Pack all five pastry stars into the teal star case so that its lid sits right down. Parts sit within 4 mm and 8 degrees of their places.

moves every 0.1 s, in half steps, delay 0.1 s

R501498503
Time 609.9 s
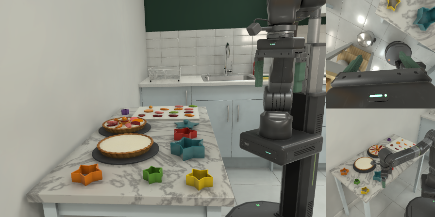C514 R576531421500600500453500588110e619466503

B502501496
B507505485
B515509471
B522513458
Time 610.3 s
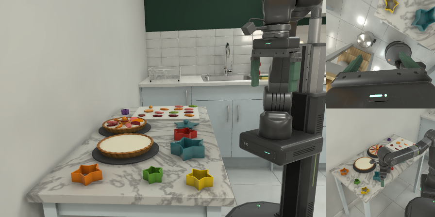C514 R568531422500600500457500590110e615466501

B528516447
B533519437
B536520431
B537520428
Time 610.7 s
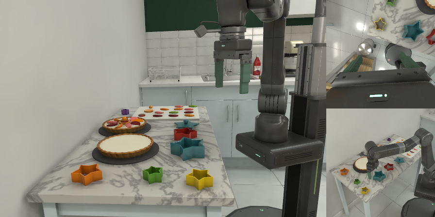C514 R536531425500600500475500597110e596466494

B537520429
B535520432
B532518438
R503498503 B527515447
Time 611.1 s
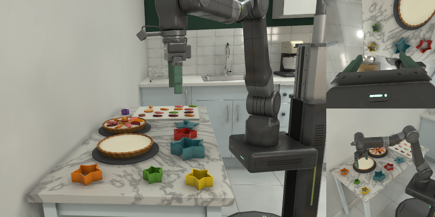C514 R504531434500600500493500600110e579466492

B522512458
B515509471
B507505485
hold
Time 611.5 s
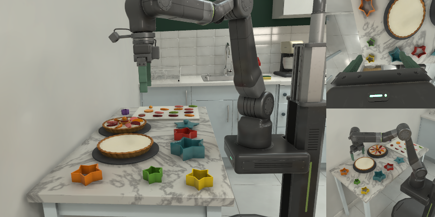C514 R486531443500600500505500600110e566466492

hold
hold
hold
R509508519500500500460
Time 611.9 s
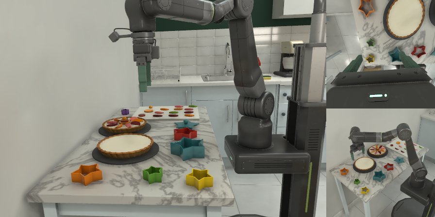C514 R486531444500600500505500600110e565466492

R521516542500500500460
R533526569500500500460
R538538587
R542544593500498500460
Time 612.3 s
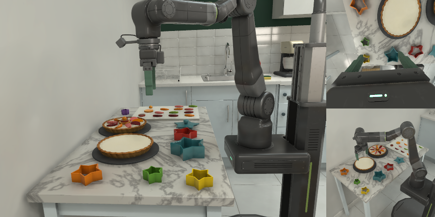C514 R491536454500600500505500600091e569463497

R542546593500498500460
R542548593500498500466
R542550593
R541552590
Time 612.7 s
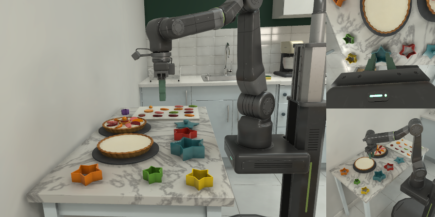C514 R500547475500600500503500600028e579458508

R540554588
R538558587502498501500
R537562584
R536566582
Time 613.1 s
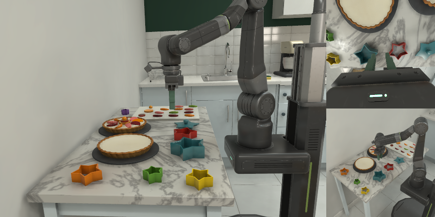C514 R508560494500600500502500600028e586457515

R534570576
R530570566
R524568554500498500500
R517552536
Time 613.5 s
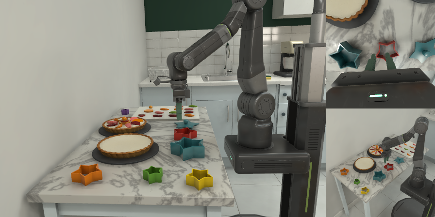C514 R515576510500600500502500600028e586457517

R509534519
R503516508
hold
hold
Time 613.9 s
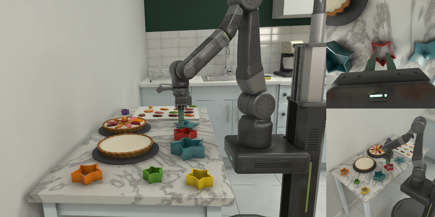C514 R517582514500600500501500600028e581457517

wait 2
R499508506
R499518508500502500500
R498526505
R499530502
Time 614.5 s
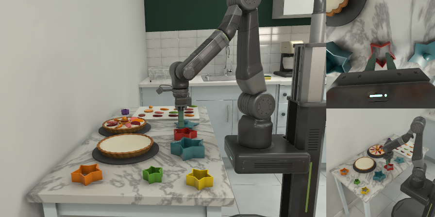C514 R517584515500600500502500600028e580458516

R502532501
R502530501
R500522500
R500514500500500500513
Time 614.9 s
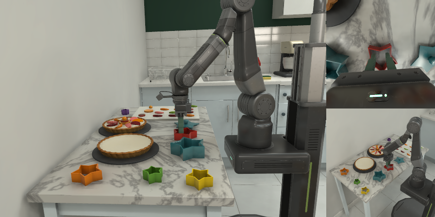C514 R517591515500600500502500600028e573459515

hold
R502500501
hold
hold
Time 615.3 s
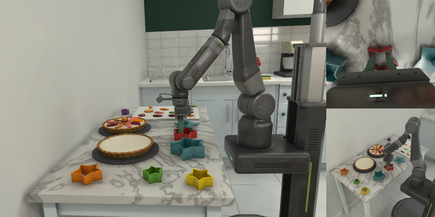C514 R516593515500600500502500600038e571460514

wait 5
R502498501
hold
hold
hold
R502482501
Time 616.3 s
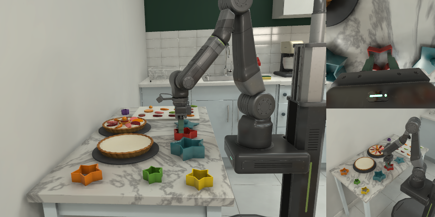C514 R517593515500600500502500600038e571460514

R501460498500498500500
R502438481500492500500
R502430461500486500500
R502444435500476500500
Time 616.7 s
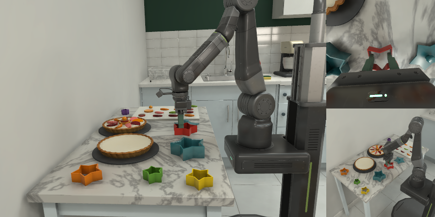C514 R517583512500600500498500600038e582457516

R502468416500468500500
R503486409500466500500
R502496411498466499500
R502500411498464499500
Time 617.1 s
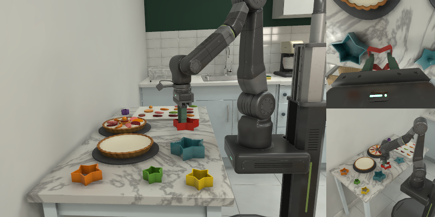C514 R517576496500600501478499598038e585457514

R503502409500464500500
R503506414500470500500
R503510425498478499500
R501512448498486499500
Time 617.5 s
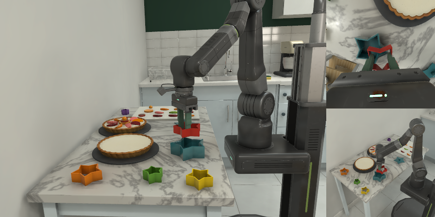C514 R518577477500600501454499589038e581458507

R500514471
R500510489
hold
hold
